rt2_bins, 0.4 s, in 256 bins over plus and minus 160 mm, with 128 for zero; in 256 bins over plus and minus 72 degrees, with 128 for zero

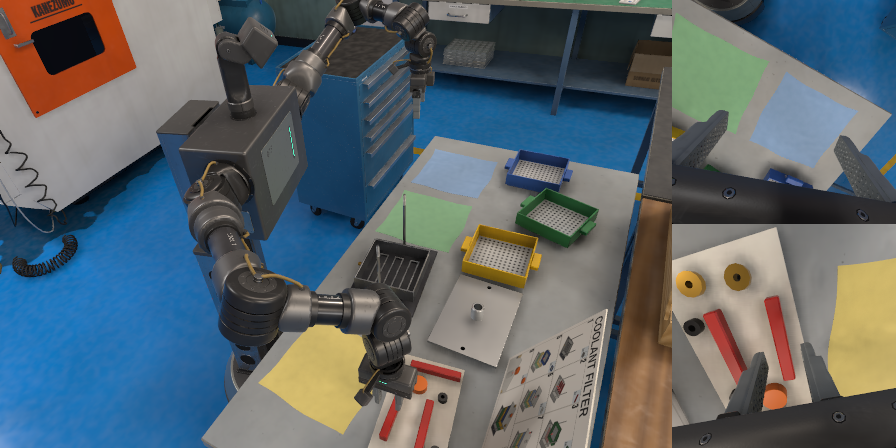R 501 -465 86, 0 0 -100, -99 15 0, 35. L 436 459 309, 0 0 -100, 0 100 0, 110. Base. Camera 619 -991 1041, -26 72 -64, 96 26 -9

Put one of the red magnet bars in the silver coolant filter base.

0 129 123 120 128 128 125 174 128 128 128 128 128 128 0 128 128 128
